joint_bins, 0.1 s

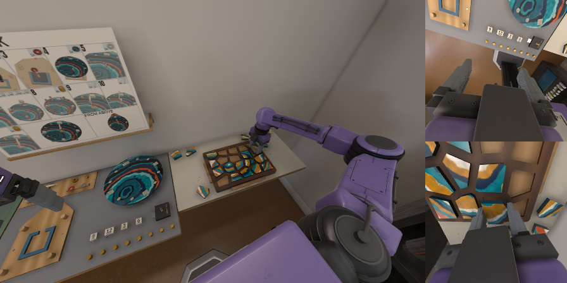R joints 93 79 76 96 -62 -94 -50, 476 -458 52, 0 0 -100, 100 9 0, 44. L joints 156 68 53 121 -14 -126 93, 373 276 312, 0 0 -100, 0 -100 0, 94. Torso joints 773. Base. Camera 123 -35 630, 62 -30 -72, -43 -90 0

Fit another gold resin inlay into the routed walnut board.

127 128 127 128 127 130 127 96 128 128 128 128 128 128 128 255 128 128 128 128
